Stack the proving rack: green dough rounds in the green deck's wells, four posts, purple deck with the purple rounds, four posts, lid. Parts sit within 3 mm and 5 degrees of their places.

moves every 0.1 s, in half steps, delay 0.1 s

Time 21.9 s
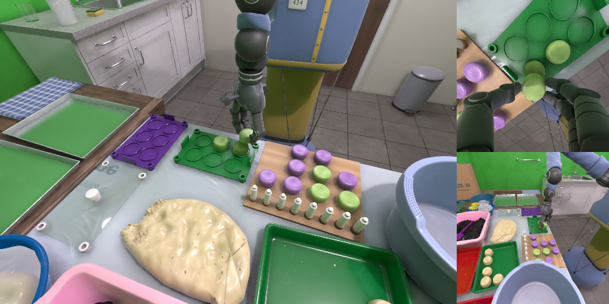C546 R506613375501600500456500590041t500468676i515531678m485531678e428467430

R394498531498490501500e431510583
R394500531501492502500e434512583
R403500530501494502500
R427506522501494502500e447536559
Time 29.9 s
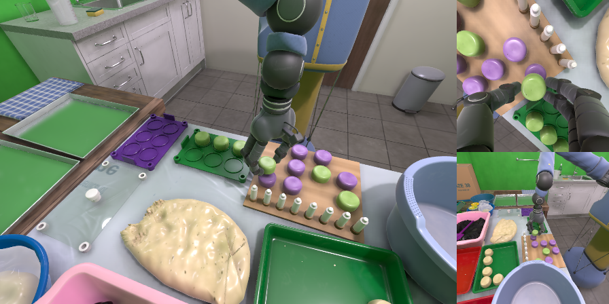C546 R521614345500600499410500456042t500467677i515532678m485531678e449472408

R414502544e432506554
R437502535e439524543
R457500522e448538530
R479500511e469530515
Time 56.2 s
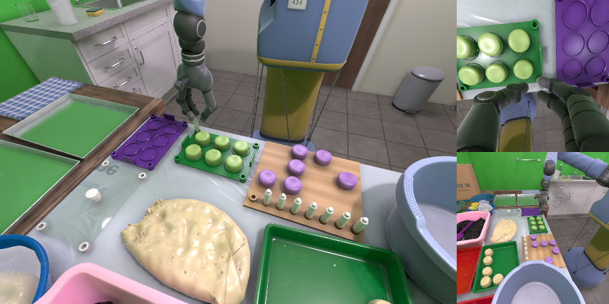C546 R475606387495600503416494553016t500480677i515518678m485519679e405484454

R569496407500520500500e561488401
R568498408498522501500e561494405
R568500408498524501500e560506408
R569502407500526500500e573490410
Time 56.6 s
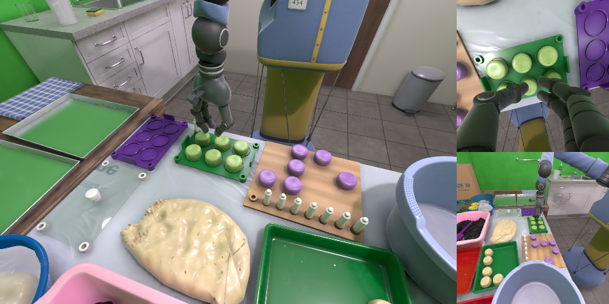C546 R489606368495600505425493566016t500480677i515518678m485519679e419482433

R569504407500526500500e582474416
R571500406497526499500e582482420
R569500407497524499500
R568502408498524501500
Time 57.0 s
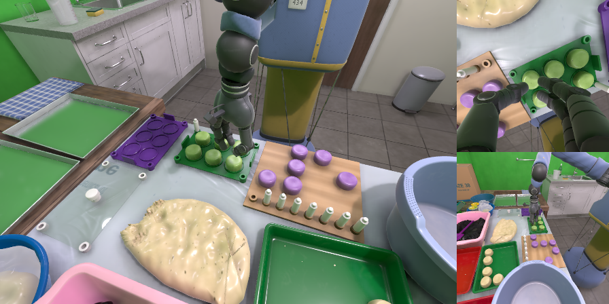C546 R503607348496600506439493579016t500480677i515518678m485519679e436479415

R567502407498524501500
R568502408498522501500
R565500412497518499500
R558500424497514499500e571516448
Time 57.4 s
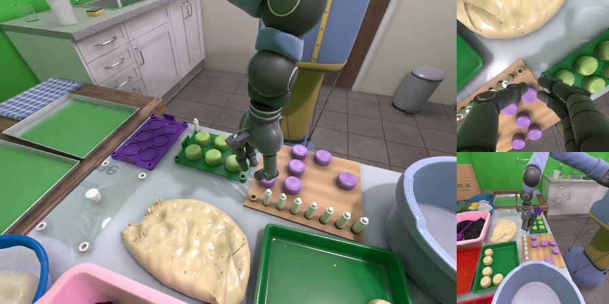C546 R517608329496600507452492587016t500480677i515518678m485519679e453483400

R542500446498510501500
R525498468498506501500
R511496488
hold
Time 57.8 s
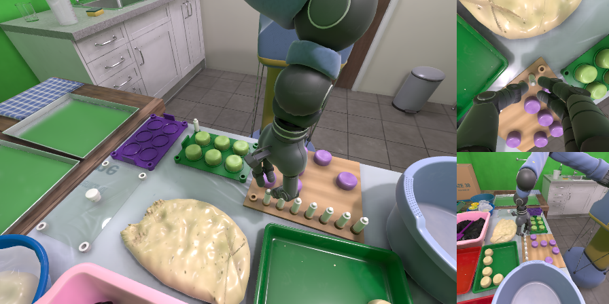C546 R523609321496600507457492590016t500480677i515518678m485519679e461484395

R501498502
hold
R503510501
R503528501
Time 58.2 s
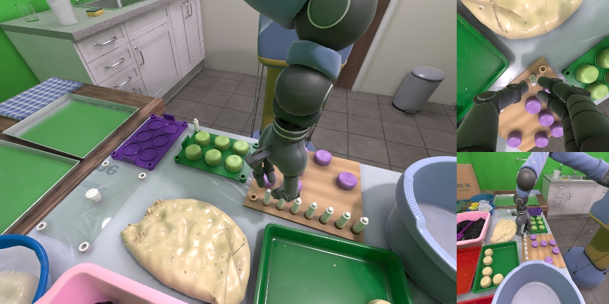C546 R523609320497600507456493590016t500480677i515518678m485519679e461484395

R501542502
R500540500
R500526500t500505500i500495500m500494500
R502514503
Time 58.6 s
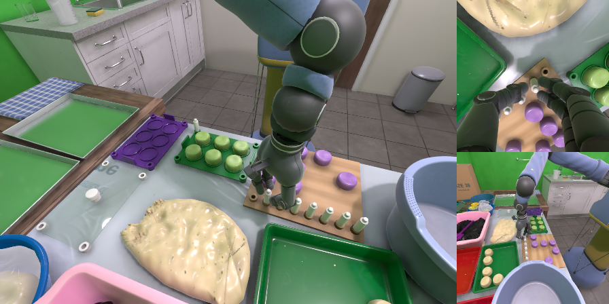C546 R523617320497600507456492590015t500481677i515518678m485518679e461490393

Rt500505500i500495500m500494500
R503498501t500505500i500494500m500493499
Rt500501500i500499500m500497500
Rt500503498i500498498m500497498
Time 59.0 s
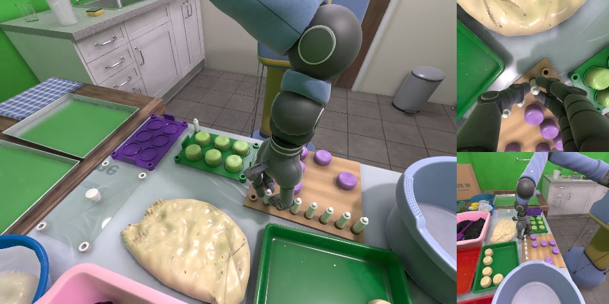C546 R523618320497600507456493590005t500485677i515513679m485512679e461490393

Rt500505497i500497498m500497498
R501488502i500496498m500496498
R502472503t500504499i500497499m500497499
R490464511
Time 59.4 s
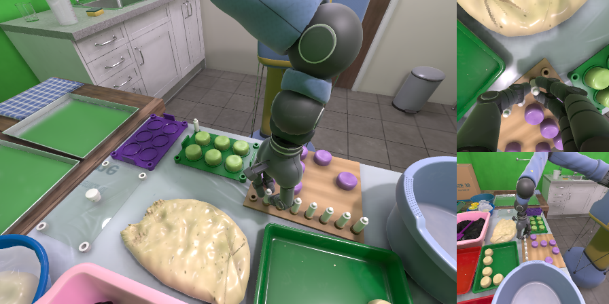C546 R523616320497600506456493590005t500486676i515513678m485512678e461489394

R471468521
R445478537
R425488549e431490548
R413494557e423492555
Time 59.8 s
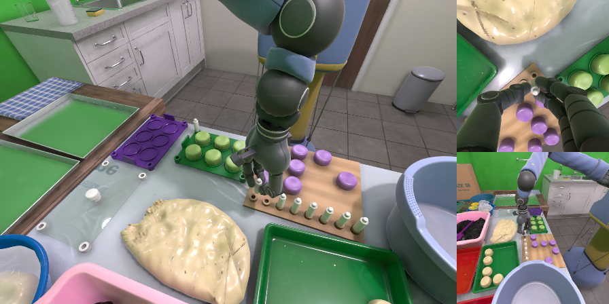C546 R514612326497600506456493590005t500486677i515513678m485512678e455486398

R409496559e422494560
R408494560e423498562
R409496559t500504498e427498564
R409494559e427498569
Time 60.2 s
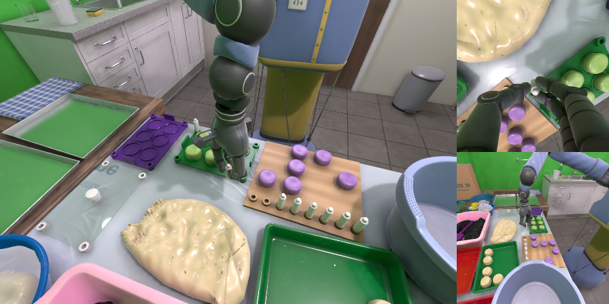C546 R493611339497600506456493590005t500486677i515513678m485512678e434483415

R409496559m500496499e432502568
R408494557e434502572
R409496559e437504572
R411494558t500505499i500496499e442502574
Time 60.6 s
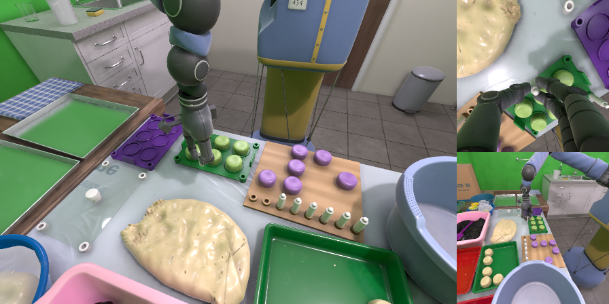C546 R473611351497600506456493590005t500486676i515513678m485512678e420483430

R415494556e446508572
R426496548e457508560
R448496535e469506545
R471494518e483504525
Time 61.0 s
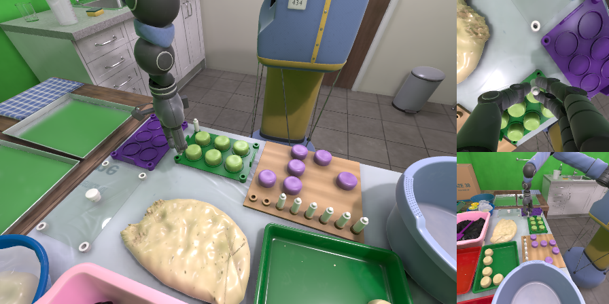C546 R457610361497600506456493590004t500486677i515513678m485512679e410484444

R489496509e494504509
Re498502501
hold
hold
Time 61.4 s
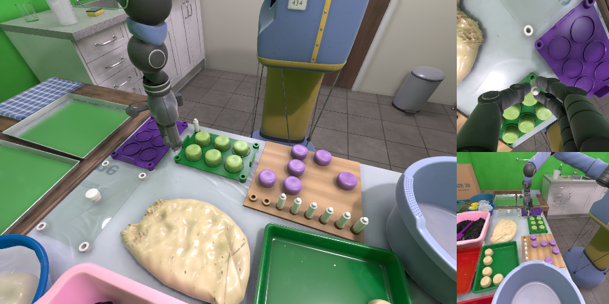C546 R456610362497600507456493590004t500486677i515513678m485512679e410484445

R502514499
R502528499497500499500
R502530499
R500520500
R503512501
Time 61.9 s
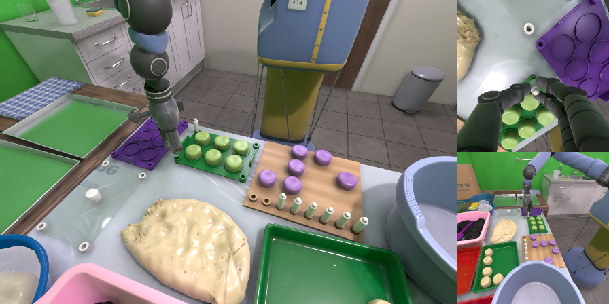C546 R455615361497600506456494590004t500486677i515513678m485512679e409487444

R504510502
hold
hold
hold
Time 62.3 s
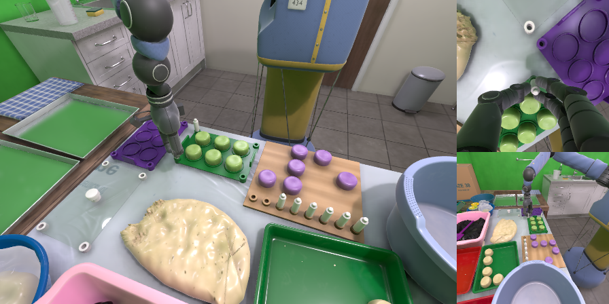C546 R456618362497600506456494590004t500486677i515513678m485512679e409488444

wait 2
Rt500502499i500498499m500498499
R501496502t500501500i500499500m500499500
Rt500498500i500502500m500502500
Rt500497500i500503500m500503500
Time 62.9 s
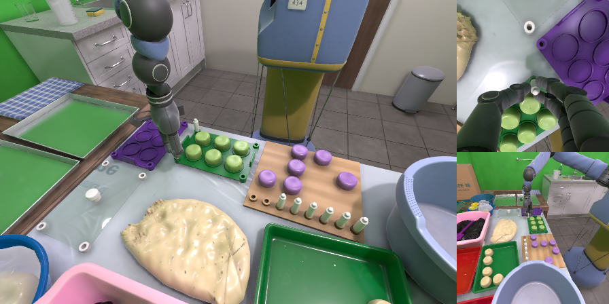C546 R455617362497600505456494590005t500485677i515513678m485513679e409488444

R503496501t500496500i500504500m500504500
Rt500495500i500506500m500506500
Ri500503500
Rm500502500
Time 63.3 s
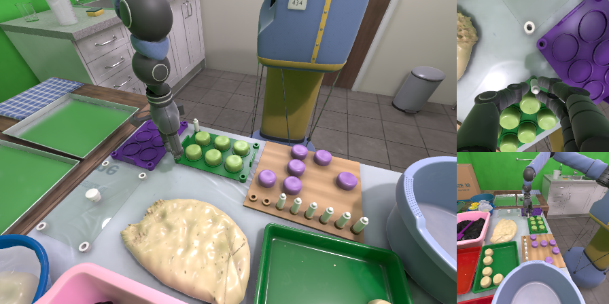C546 R456617362497600505456494590015t500481677i515518678m485517679e409488444

R503486501
R503470501t500500499
R509454499e505478504
R521446492e513474494
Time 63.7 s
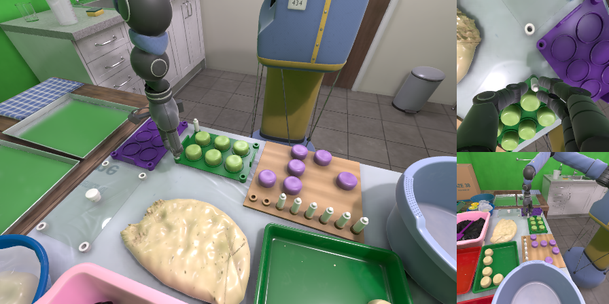C546 R456613361497600505456494590017t500480676i515519678m485519679e409486445

R543452475m500500499e525476472
R570470461e540484447
R589484449e552492428
R596494447e557498422
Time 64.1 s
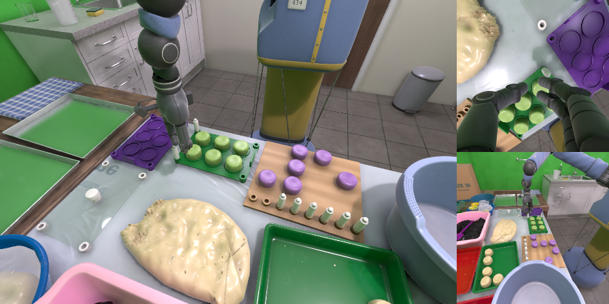C546 R466606355497600505456494590017t500480676i515519678m485518678e414481440

R598500446e561504420
R597500444e563506423
R598502446e567508423
R598502446500500500500e569510426
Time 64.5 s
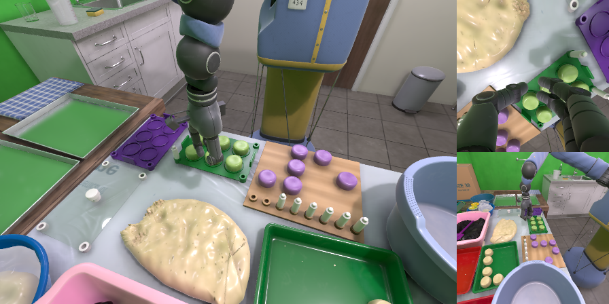C546 R488607342497600506456493590017t500480676i515519678m485518678e431481419

R598500446e571510429
R598502446e574516430
R595502445e575516435
R598502446e580516436
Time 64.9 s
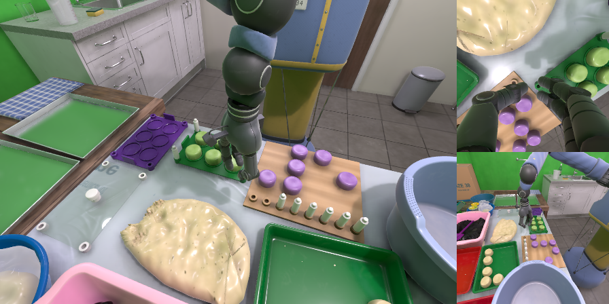C546 R508608330497600506456493590017t500480676i515519678m485518678e447482405

R596502447e583512441
R593500449
R578500456
R558500468
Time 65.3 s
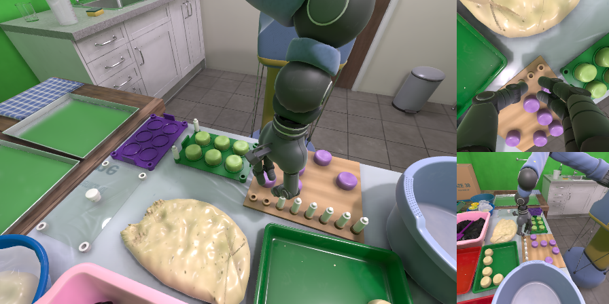C546 R527608320497600506456493590017t500480676i515519678m485518678e464484394

R533500482
R515498493
R504498500500500500500
hold
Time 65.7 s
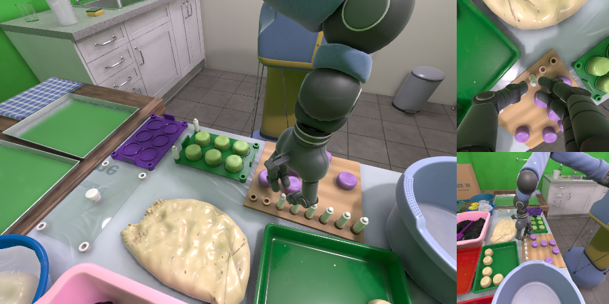C546 R531609317497600506456493590017t500480676i515519678m485518678e468485391

hold
R504518502
R504536502
R503544501
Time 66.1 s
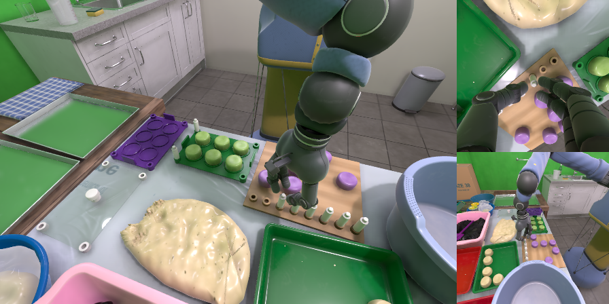C546 R532613317497600507456493590017t500480676i515519678m485518678e468488390

R502536499t500503501i500495500m500497501
R501522502t500504501m500496501
R502506503t500505500i500495500m500495500
R502498503t500506500i500494500m500494500
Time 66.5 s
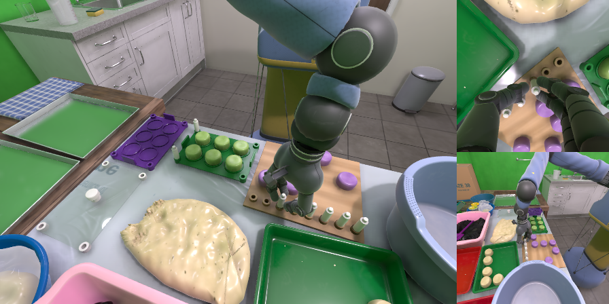C546 R531618317497600507456493590010t500483677i515515678m485515679e468491389

Rt500506500i500494500m500494500
Rt500501500i500499500m500494500
Rt500503498i500498498m500498498
R503496501t500504498i500496498m500497498
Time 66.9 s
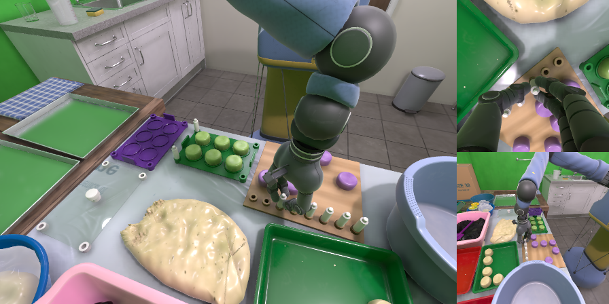C546 R531618317497600506456493590005t500485677i515513679m485512679e468491390

R501480502t500504498i500497499m500499499
R501462506i500498499m500499499
R497454530
R491462557m500498499e463472528
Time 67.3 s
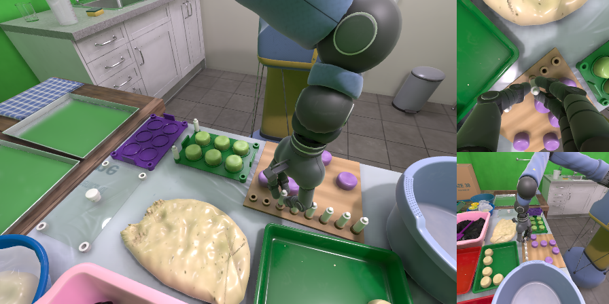C546 R531612319497600506456493590005t500485677i515513678m485513678e466487392

R486476587e443478538
R483486605e432488542
R483494612i500497499m500497499e430496543
R481494613t500504499e434494546
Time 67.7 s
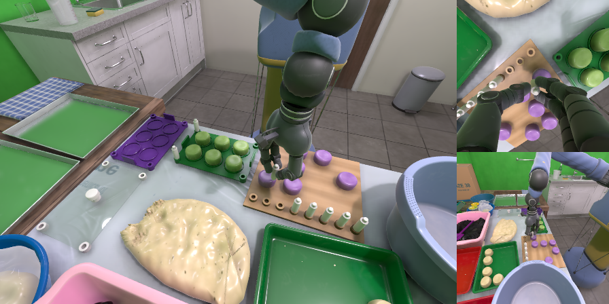C546 R527609339497600505456494590005t500486677i515513678m485513678e453483401

R481496613e437496546
R481496613e437500546
R482496610i500496499e443500545
R484498602e448500542
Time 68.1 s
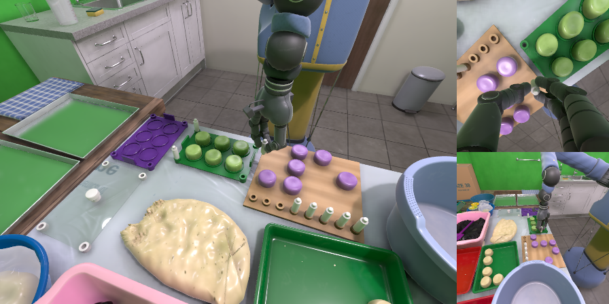C546 R523609362497600505456494590005t500486677i515513678m485513678e440482411

R489504580e464504529
R494510551
R499508524
R501502509
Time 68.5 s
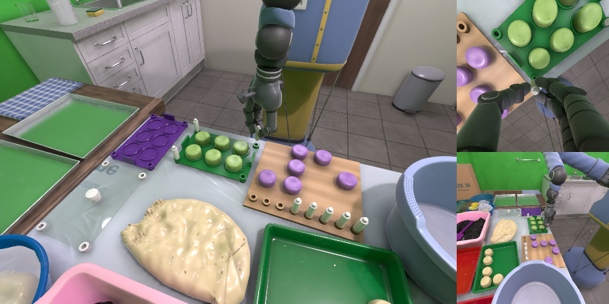C546 R521610374497600506456493590005t500486677i515513678m485513678e435482415

hold
hold
R502512503499500498500
R500526504496500498500
R500530504
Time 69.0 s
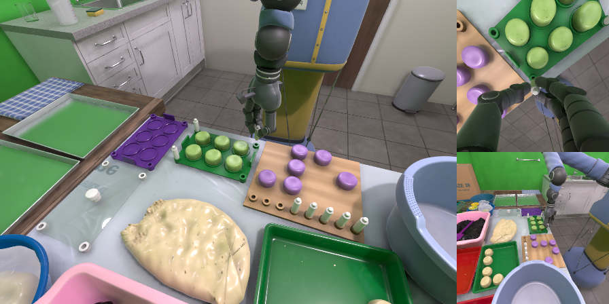C546 R521612375498600506456494590005t500486677i515513678m485513678e434484415

R502522503
R503514501
R503508501
R503504501
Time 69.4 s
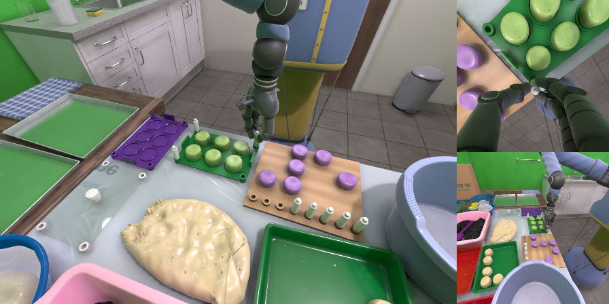C546 R521617375498600505456495590005t500486677i515513678m485513678e433487414

hold
hold
hold
Rt500502499i500498499m500498499
R502496503t500499500i500499500m500499500
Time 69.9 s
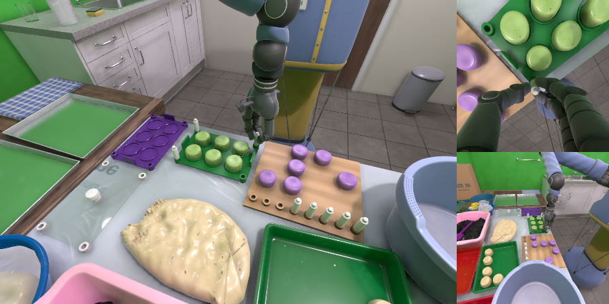C546 R521617375498600505456495590005t500486677i515513678m485513678e433488414

Rt500498500i500502500m500502500
Rt500497500i500503500m500503500
Rt500496500i500505500m500505500
Rt500496500i500505500m500505500
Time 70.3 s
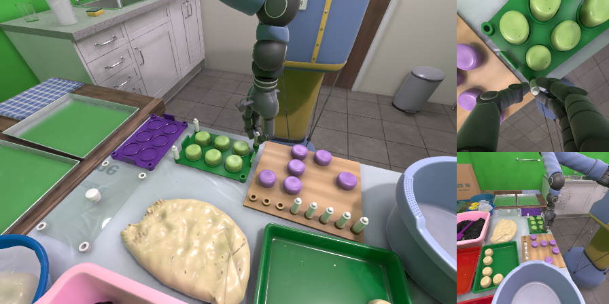C546 R521617375498600505456495590011t500482677i515515678m485515678e433487414

hold
R503494501
R503480501
R502464499
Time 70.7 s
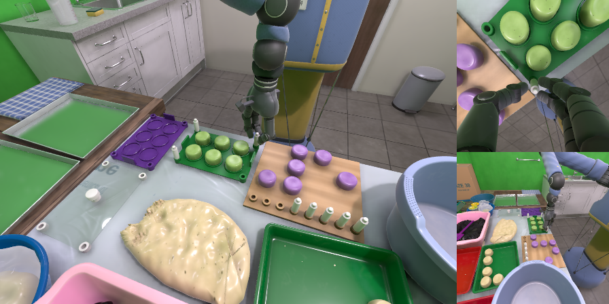C546 R521616375498600505456495590017t500480677i515519678m485519678e433487414

R506454487e503474508
R513456468e515472498
R523468439e533482477
R530480413e548494460
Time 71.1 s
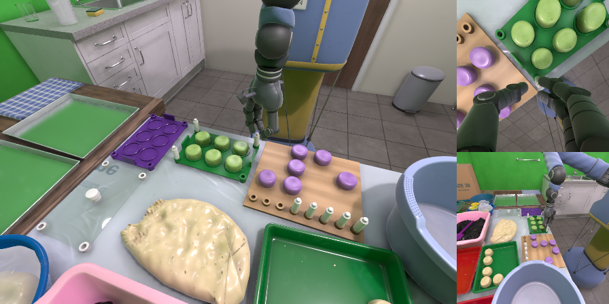C546 R523608369498600505456495590017t500480677i515519678m485519678e437481413

R535490398e559502451
R534496396e561508450
R534496396500500500500e565508450
R536494395
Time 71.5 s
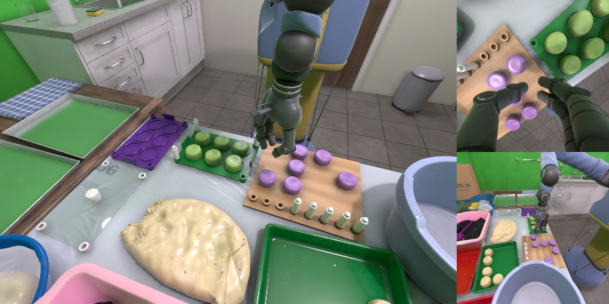C546 R529607349498600506456494590017t500480677i515519678m485519678e447481406

R536496395498500501500
R534498396
R534498399498500501500
R532498407
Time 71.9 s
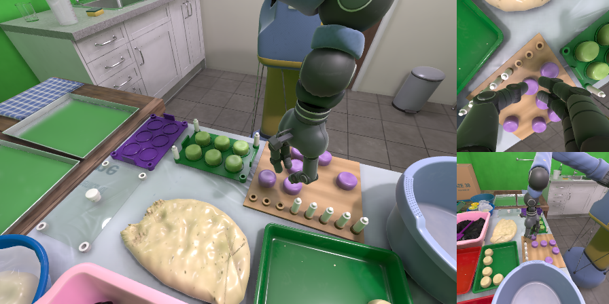C546 R536607325498600507456493590017t500480677i515519678m485519678e466484393

R525504430498500501500
R515510455
R507508481
R502502496
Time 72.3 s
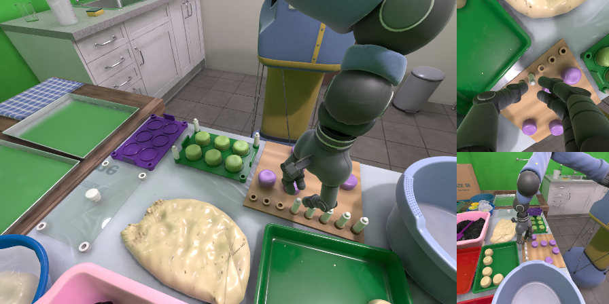C546 R540609314497600507456493590017t500480677i515519678m485519678e475486388

hold
hold
R503518501
R503538501e509526487
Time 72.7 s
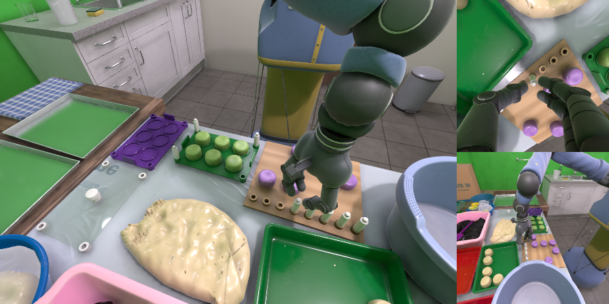C546 R540610314497600506456493590017t500480677i515519678m485519678e475487388

R503546501e509528487
R503536501t500505500i500495500m500495500
R502520503t500506500i500494500
R502506503t500506500m500495500
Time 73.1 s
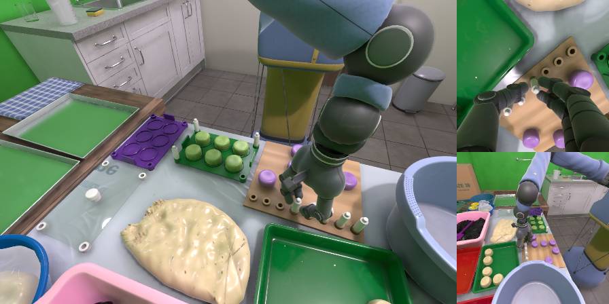C546 R540618314497600506456493590013t500482677i515517679m485517678e476491386

Rt500506500i500494500m500494500
R503498501t500501500i500497500m500494500
Rt500503499i500498499m500499499
Rt500506497i500496498m500498498
